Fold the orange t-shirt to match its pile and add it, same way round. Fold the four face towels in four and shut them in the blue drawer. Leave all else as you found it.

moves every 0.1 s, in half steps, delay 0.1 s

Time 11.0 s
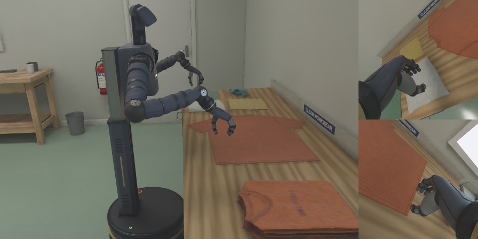C520 R548640574500600500600500500044t515517624i521575625m504577625r488576622l473579609e455596532 L525627764500600500400500500040t515480624i521425625m504424625r488425622l473422609e430607789

R499524490t502524495i500488498m500495499l500499500 L500558452t499500500i500501500m500501500
R497524490t500504500i500499500m500499500 L499552448t500502500i500499500
R499524490t499492501i500504501 L496550445
R499524490t499486503 L495546435
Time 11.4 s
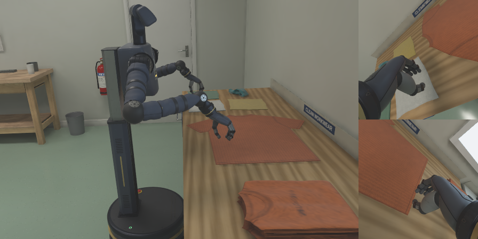C520 R548645572500600500600500500021t516534622i521567624m504573625r488575622l473577609e453597532 L525640754500600500400500500036t515478624i521428625m504425625r488425622l473423609e430611785

R498524492 L492544425
R497524490 L490540419
R499524490t500499500 L487538416
R499524490 L486536412
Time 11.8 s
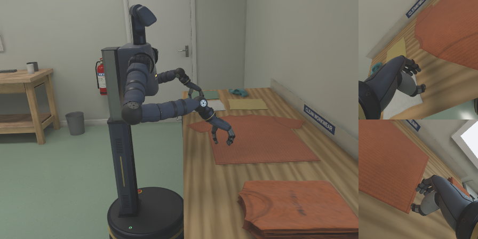C520 R548651570500600500600500500039t515520625i521574625m504574625r488575622l473577609e451598533 L524650738500600500400500500040t515480624i521426625m504426625r488425622l473423609e432620779

R497524490 L486534410
R497524490 L486530410
R500524492 L486526412
R500524492 L485524415
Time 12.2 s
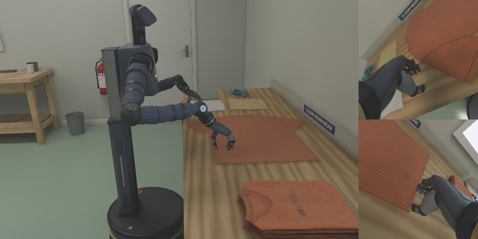C520 R547656567500600500600500500040t515520624i521574625m504574625r488575622l473577609e450600533 L521657718500600500400500500040t515481624i521426625m504426625r488425622l473423609e435632766

R498522492 L483522417
R498522492 L483516424
R498520492 L484512432
R498514494 L489508449
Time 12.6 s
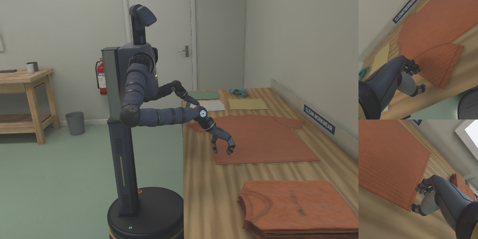C520 R547661566500600500600500500040t515519624i521574625m504574625r488575622l473577609e449602534 L517662700500600500400500500040t515481624i521426625m504426625r488425622l473423609e436640751

R499508496 L493506469
L495504485
hold
hold
